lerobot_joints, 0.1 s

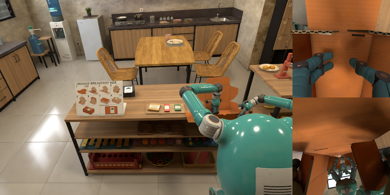R joints 81 65 -65 84 -35 56 11, 539 -96 833, -9 88 -47, -99 -4 12, 126, tips 0 -90 136, 12 87 139, -12 90 136. L joints 116 47 -87 90 -83 79 70, 534 66 837, 0 0 -100, 100 5 0, 32, tips 0 25 144, 12 -24 146, -12 -23 146. Torso joints 388. Base. Camera -726 520 1813, 84 6 -54, 3 -100 -6
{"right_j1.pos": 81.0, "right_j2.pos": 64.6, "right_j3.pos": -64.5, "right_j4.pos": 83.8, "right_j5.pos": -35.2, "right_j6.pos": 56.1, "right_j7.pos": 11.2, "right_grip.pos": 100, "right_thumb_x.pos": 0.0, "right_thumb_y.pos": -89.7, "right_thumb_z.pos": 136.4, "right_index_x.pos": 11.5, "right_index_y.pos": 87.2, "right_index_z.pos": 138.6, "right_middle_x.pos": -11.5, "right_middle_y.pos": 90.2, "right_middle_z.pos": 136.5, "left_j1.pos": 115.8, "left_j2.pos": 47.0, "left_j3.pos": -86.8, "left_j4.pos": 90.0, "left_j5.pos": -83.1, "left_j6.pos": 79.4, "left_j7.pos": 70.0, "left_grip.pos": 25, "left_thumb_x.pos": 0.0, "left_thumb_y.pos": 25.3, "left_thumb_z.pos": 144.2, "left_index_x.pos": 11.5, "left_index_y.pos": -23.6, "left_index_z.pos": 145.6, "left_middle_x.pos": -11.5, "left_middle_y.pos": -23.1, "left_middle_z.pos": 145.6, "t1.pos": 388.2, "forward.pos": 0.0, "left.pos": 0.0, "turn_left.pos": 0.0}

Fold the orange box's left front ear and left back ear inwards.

{"right_j1.pos": 81.0, "right_j2.pos": 64.6, "right_j3.pos": -64.6, "right_j4.pos": 83.9, "right_j5.pos": -35.2, "right_j6.pos": 56.0, "right_j7.pos": 11.3, "right_grip.pos": 100, "right_thumb_x.pos": 0.0, "right_thumb_y.pos": -89.3, "right_thumb_z.pos": 136.7, "right_index_x.pos": 11.5, "right_index_y.pos": 86.3, "right_index_z.pos": 138.8, "right_middle_x.pos": -11.5, "right_middle_y.pos": 88.3, "right_middle_z.pos": 137.4, "left_j1.pos": 114.1, "left_j2.pos": 46.4, "left_j3.pos": -87.5, "left_j4.pos": 89.8, "left_j5.pos": -84.5, "left_j6.pos": 77.8, "left_j7.pos": 70.1, "left_grip.pos": 22, "left_thumb_x.pos": 0.0, "left_thumb_y.pos": 25.3, "left_thumb_z.pos": 144.4, "left_index_x.pos": 11.5, "left_index_y.pos": -23.5, "left_index_z.pos": 145.6, "left_middle_x.pos": -11.5, "left_middle_y.pos": -23.4, "left_middle_z.pos": 145.6, "t1.pos": 388.2, "forward.pos": 0.0, "left.pos": 0.0, "turn_left.pos": 0.0}
